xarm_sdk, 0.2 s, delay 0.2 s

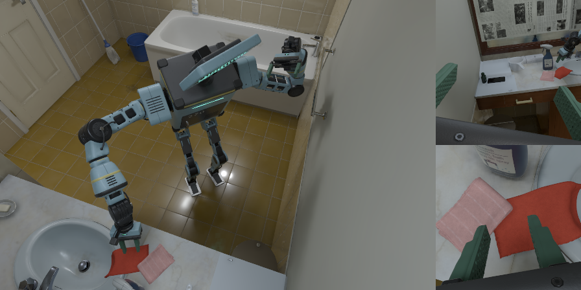R 598 -558 935, 46 -17 -87, -32 -95 1, 44. L 296 299 1314, 67 -74 -7, -71 -62 -34, 110. Camera 970 -344 2039, -51 25 -82, 44 90 0
right.set_servo_cartesian([598.4, -558.2, 935.3, 179.5, -29.5, -18.6])
right.set_gripper_position(337)
left.set_servo_cartesian([295.8, 298.6, 1313.8, -101.7, -69.9, -126.6])
left.set_gripper_position(850)

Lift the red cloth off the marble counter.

right.set_servo_cartesian([601.0, -558.5, 866.2, 179.4, -29.4, -16.7])
left.set_servo_cartesian([296.3, 298.5, 1313.7, -101.8, -70.0, -126.6])
